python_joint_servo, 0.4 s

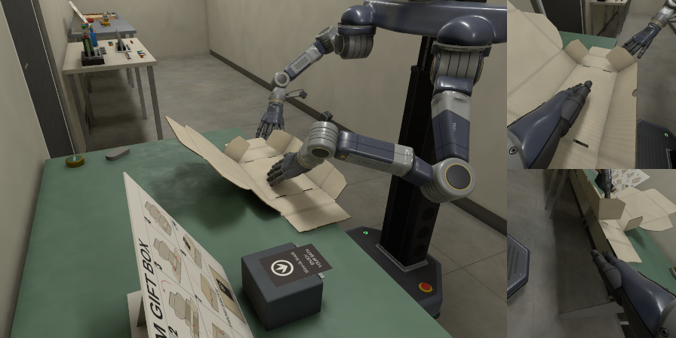R joints 103 81 -122 107 110 -38 -66, 324 -326 737, 2 2 -100, 64 77 3, 29, tips 56 104 75, 27 143 96, 4 153 102, -17 142 101, -40 123 85. L joints 44 47 -68 87 80 -85 -7, 422 78 802, -51 -22 -83, -61 78 16, 30, tips 56 -104 74, 27 -144 97, 4 -154 102, -18 -146 97, -40 -123 85. Torso joints 486. Base. Camera 900 876 1328, -33 -82 -48, -93 38 -2
right.servo_j([1.795, 1.419, -2.124, 1.864, 1.925, -0.667, -1.144])
right.gripper.move(0.029)
right.move_thumb(0.056, 0.104, 0.075)
right.move_index(0.027, 0.143, 0.096)
right.move_middle(0.004, 0.153, 0.102)
right.move_ring(-0.017, 0.142, 0.101)
right.move_little(-0.040, 0.123, 0.085)
left.servo_j([0.767, 0.823, -1.182, 1.526, 1.404, -1.492, -0.120])
left.gripper.move(0.030)
left.move_thumb(0.056, -0.104, 0.074)
left.move_index(0.027, -0.144, 0.097)
left.move_middle(0.004, -0.154, 0.102)
left.move_ring(-0.018, -0.146, 0.097)
left.move_little(-0.040, -0.123, 0.085)
torso.move(0.486)
base.move(0.000, 0.000, 0.000)

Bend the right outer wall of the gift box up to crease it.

right.servo_j([1.749, 1.401, -2.071, 1.839, 1.950, -0.662, -1.101])
right.move_thumb(0.056, 0.104, 0.074)
right.move_middle(0.005, 0.153, 0.103)
right.move_ring(-0.017, 0.144, 0.097)
left.servo_j([0.734, 0.841, -1.199, 1.472, 1.405, -1.535, -0.076])
left.gripper.move(0.029)
left.move_index(0.026, -0.144, 0.097)
left.move_middle(0.004, -0.153, 0.102)
left.move_ring(-0.029, -0.116, 0.118)
